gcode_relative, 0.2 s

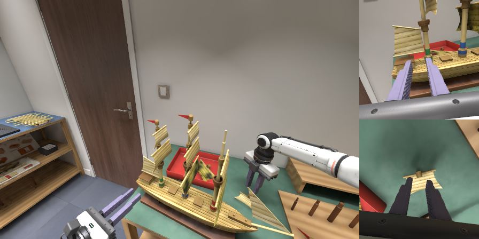R 559 -415 76, 1 3 -100, -97 -22 -1, 29. L 545 106 146, 75 -66 -9, -66 -75 0, 30. Base. Camera 161 -14 624, 91 -14 -40, -15 -99 0

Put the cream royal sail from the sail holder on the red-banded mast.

T1 G91 G1 X1.5 Y-2.5 Z-9.7 A-0.1 B0.6 C12.6 S29.0
